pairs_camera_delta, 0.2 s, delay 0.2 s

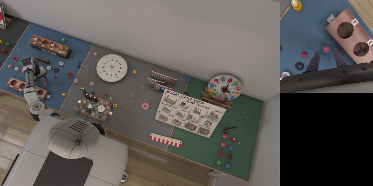R -687 -81 1718, 8 48 88, -77 59 -25, 41. Base. Camera 1643, 3 -35 -94

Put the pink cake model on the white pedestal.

position x=+2 y=+11 z=+20 rotation rx=+0.1 ry=-0.1 rz=+0.0 | base forward=+0 left=+0 turn_left=+0.0
